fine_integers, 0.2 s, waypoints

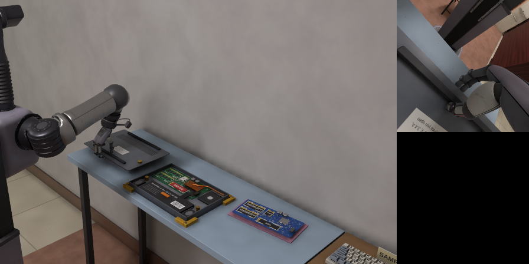R 482 -30 41, 24 -5 -97, -92 30 -24, 29, tips 12 17 105, 21 59 105, 6 60 105, -8 31 49. Base. Camera -872 -1252 991, 78 46 -43, 51 -86 3
48196,-2974,4067,-17501,23923,-2748,2943,1156,1728,10490,2057,5896,10550,622,5965,10500,-821,3144,4948,0,0,0

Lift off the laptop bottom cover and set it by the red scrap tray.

48183,-2906,4062,-17431,24006,-2716,4254,1261,1070,10393,2066,6573,10553,627,6640,10504,-821,3244,5348,-2,-6,0
